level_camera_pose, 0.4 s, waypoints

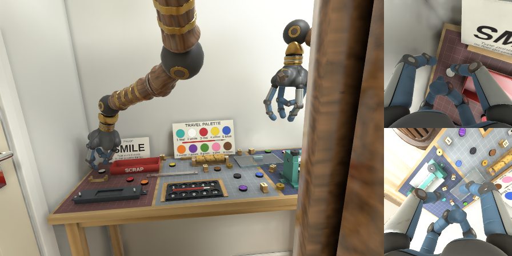R 346 169 757, -3 100 3, -7 -3 100, 33, tips 0 -25 179, 50 0 179, 0 28 179, 26 0 114. L -422 360 845, -35 92 17, 45 0 90, 30, tips 0 23 179, 50 0 179, 0 -27 179, 26 0 114. Camera 402, -1 25 97, 100 6 0
R586542439497600503493497600033t500500500i500500500m500500500r500500500 L394590461465592517545500590030t500500500i500500500m500500500r500500500

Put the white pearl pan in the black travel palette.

L395595461465592517545500590031
